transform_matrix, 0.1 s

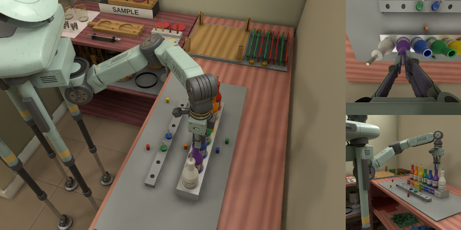R 667 -341 233, 0 0 -100, 40 91 0, 7. Base. Camera 554 -883 981, 4 67 -74, 99 -10 -4
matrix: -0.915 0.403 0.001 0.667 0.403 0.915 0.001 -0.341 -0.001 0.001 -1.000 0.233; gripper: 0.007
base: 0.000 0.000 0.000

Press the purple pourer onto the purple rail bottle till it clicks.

matrix: -0.915 0.404 0.001 0.667 0.404 0.915 0.002 -0.341 0.000 0.002 -1.000 0.234; gripper: 0.000
